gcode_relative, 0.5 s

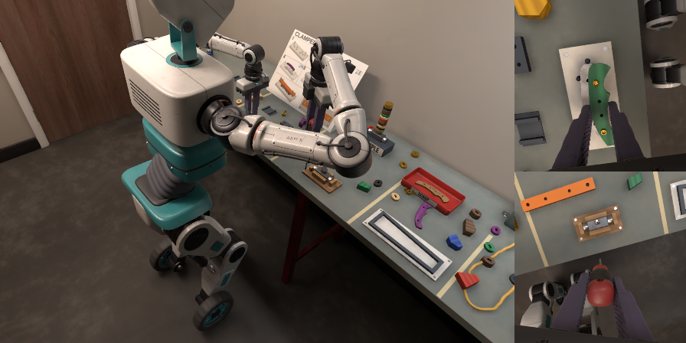R 314 -300 250, 0 0 -100, -42 -91 0, 33. L 406 87 58, -1 0 -100, -100 2 1, 25. Base. Camera -391 -809 889, 49 52 -70, 75 -65 5

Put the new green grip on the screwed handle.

T1 G91 G1 X0.0 Y0.0 Z0.0 A0.0 B0.0 C0.0 S0.0
T2 G91 G1 X11.7 Y-0.1 Z-7.5 A0.0 B0.0 C0.0 S19.1
